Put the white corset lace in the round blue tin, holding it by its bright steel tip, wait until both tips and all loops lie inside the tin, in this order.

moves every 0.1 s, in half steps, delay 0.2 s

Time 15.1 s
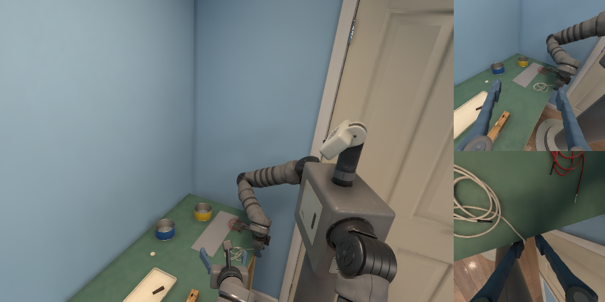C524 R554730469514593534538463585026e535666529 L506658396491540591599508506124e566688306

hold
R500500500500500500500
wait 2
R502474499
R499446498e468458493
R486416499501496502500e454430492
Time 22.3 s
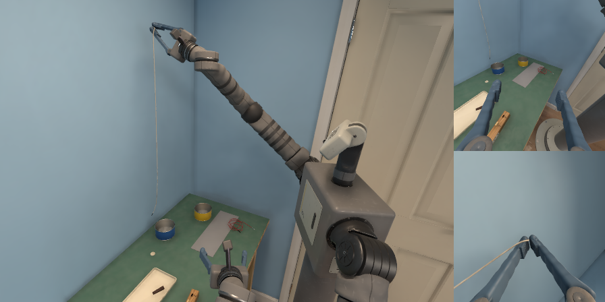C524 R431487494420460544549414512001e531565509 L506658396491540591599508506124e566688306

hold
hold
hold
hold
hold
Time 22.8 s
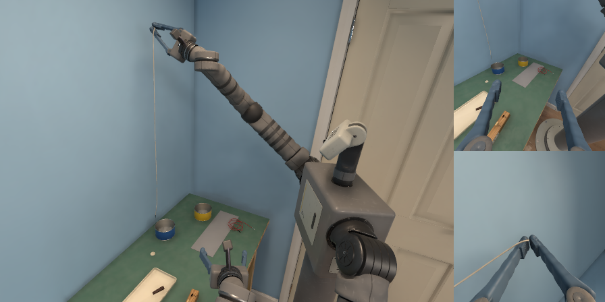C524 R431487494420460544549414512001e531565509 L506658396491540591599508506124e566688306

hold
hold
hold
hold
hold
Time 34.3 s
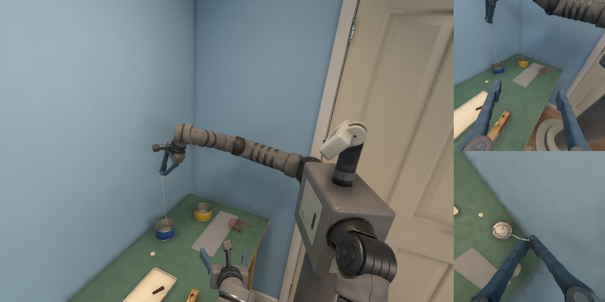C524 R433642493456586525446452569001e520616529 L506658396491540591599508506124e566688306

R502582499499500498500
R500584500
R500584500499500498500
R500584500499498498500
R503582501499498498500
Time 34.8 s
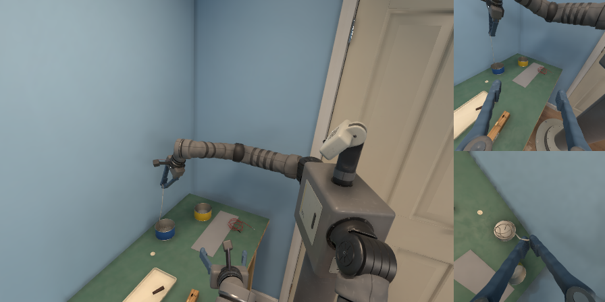C524 R433659493457587524445454570001e521625530 L506658396491540591599508506124e566688306

R503582501
R500582500499500498500
R500584500
R500584500498500497500
R502584499
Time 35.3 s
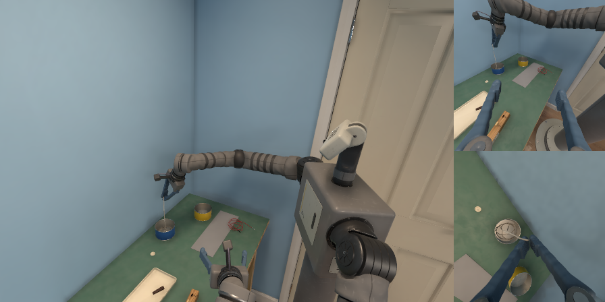C524 R433677493458588523444455570001e523634531 L506658396491540591599508506124e566688306

R502580499498500497500
R502576499497500495500
R502568499495500491500
R502546499
hold
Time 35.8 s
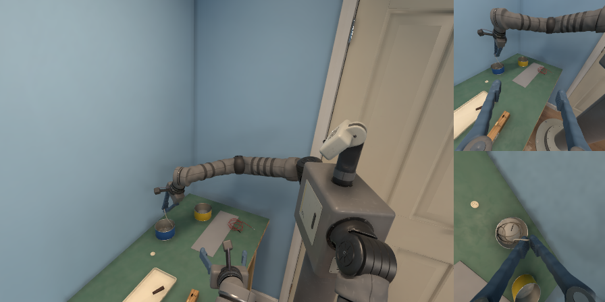C524 R433694493461589522443457570001e524643530 L506658396491540591599508506124e566688306

hold
hold
hold
hold
hold
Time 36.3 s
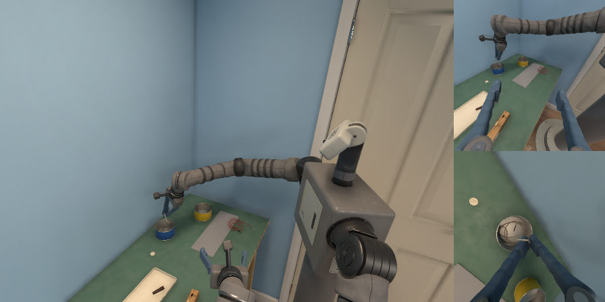C524 R433700493463591521442460571001e524645529 L506658396491540591599508506124e566688305

R500514493497500495500
R502532487494500490500
R502548480491500484500
R502556480490500483500
R502558480490500483500
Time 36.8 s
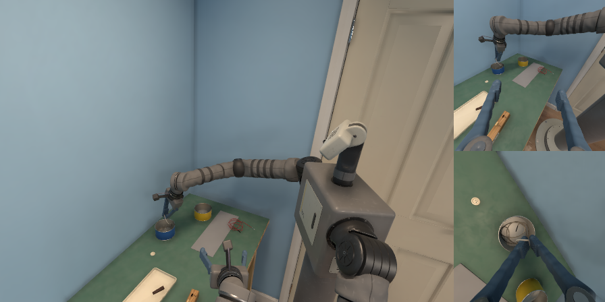C524 R433703492467592519440464572001e524645528 L506658396491540591599508506124e566688306

R502560483491500484500
R500556488
R498550497
R497540499
R497532502
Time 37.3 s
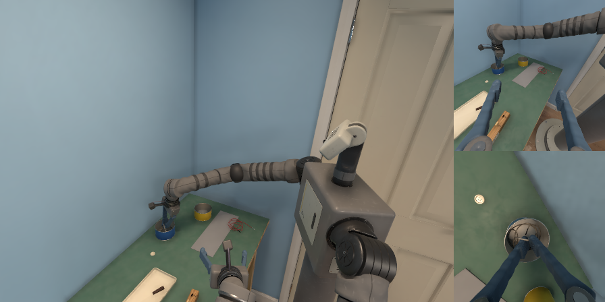C524 R434715488477596513437475574001e521649521 L506658396491540591599508506124e566688306

hold
hold
R500502500
hold
hold
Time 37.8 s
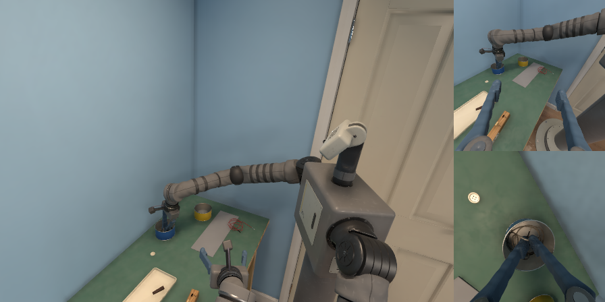C524 R433720489477596513437475574001e521652520 L506658396491540591599508506124e566688305

hold
R500500500500500500510
R500500500500500500508
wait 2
R502490499
R503470498
R505442497
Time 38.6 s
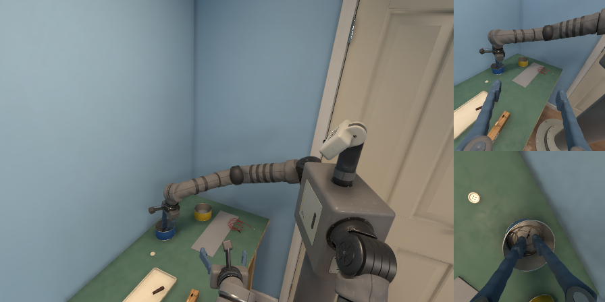C524 R433720489477596513437475574014e521652520 L506658396491540591599508506124e566688306

R508418498e495458519
R512398497503500505540
R521384499508500514540
R526380501512500521540
R529384502513500522540
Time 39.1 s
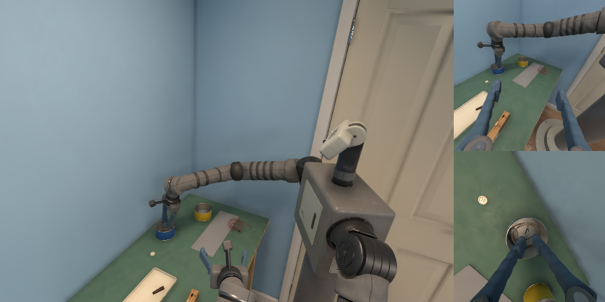C524 R434708488476596513437474574014e521646523 L506658396491540591599508506124e566688306

R526400501512500521540
R522416501510502517500
R515442503507502512500
R507468500
R503486501
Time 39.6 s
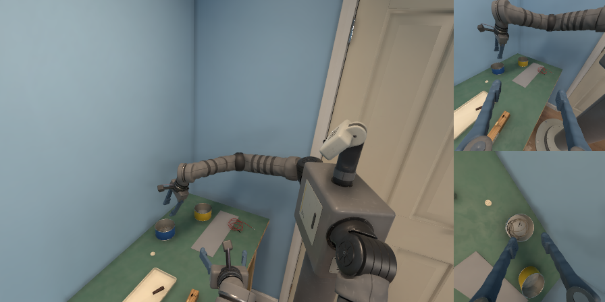C524 R440685488461590521443459571054e524637532 L506658396491540591599508506124e566688306

hold
hold
hold
hold
hold
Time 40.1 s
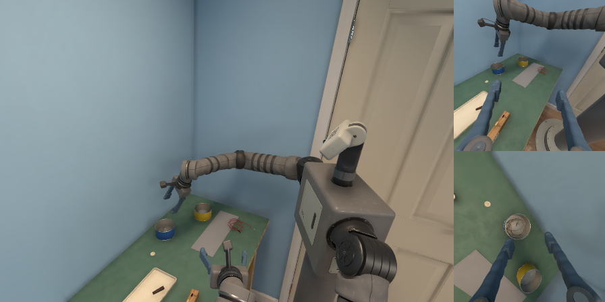C524 R441681488459588523444456570070e524635533 L506658396491540591599508506124e566688306

hold
hold
hold
hold
hold
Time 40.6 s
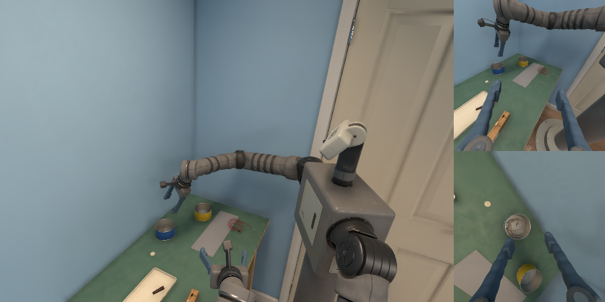C524 R441681488459588523444456570070e524635533 L506658396491540591599508506124e566688305

hold
hold
hold
hold
hold
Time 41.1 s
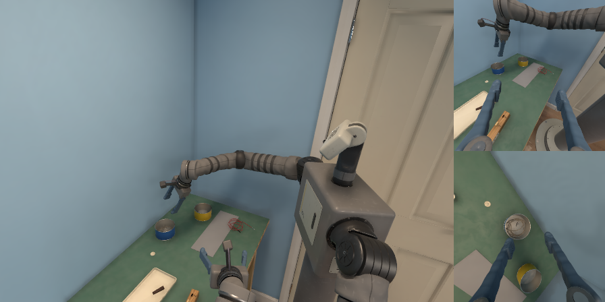C524 R441681488459588523444456570070e524635533 L506658396491540591599508506124e566688305

hold
hold
hold
hold
hold
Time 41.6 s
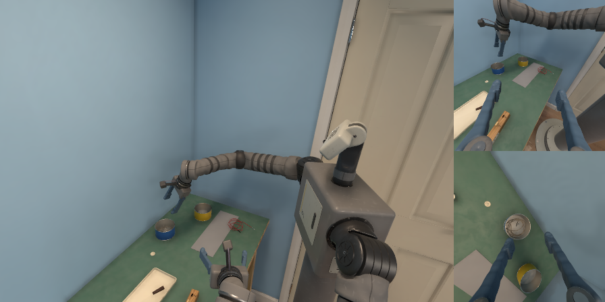C524 R441681488459588523444456570070e524636533 L506658396491540591599508506124e566688305

done
